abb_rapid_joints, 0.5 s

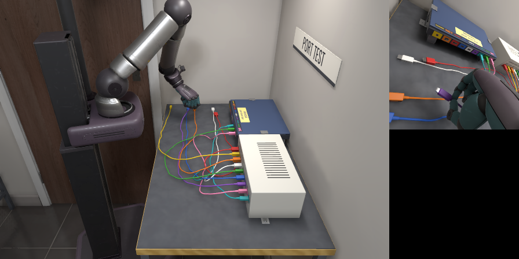R joints -9 49 45 118 93 -69 -26, 403 198 57, 1 1 -100, 75 -66 1, 0, tips 18 39 106, 19 52 108, 7 44 65, -10 42 58, -22 41 53. Torso joints 696. Base. Camera 104 -1018 710, 21 82 -52, 97 -26 -1
MoveAbsJ [-9.2,49.5,44.7,118.3,93.4,-69.2,-26.3], vmax, fine, tool0;
g_MoveTo 0.0;
Set_thumb [17.7,38.5,106.2];
Set_index [19.0,52.3,107.9];
Set_middle [6.6,44.5,65.2];
Set_ring [-9.9,41.9,57.9];
Set_little [-21.6,41.2,52.8];
Set_torso [695.7];
Set_base [0.0,0.0,0.0];

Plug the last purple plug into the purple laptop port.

MoveAbsJ [-1.4,49.9,41.3,109.7,110.6,-75.1,-17.8], vmax, fine, tool0;
Set_thumb [20.7,61.6,90.3];
Set_index [24.0,31.3,90.9];
Set_middle [6.6,44.5,64.2];
Set_ring [-9.9,42.9,56.9];
Set_little [-21.5,41.2,52.0];
Set_base [0.2,-0.1,0.0];
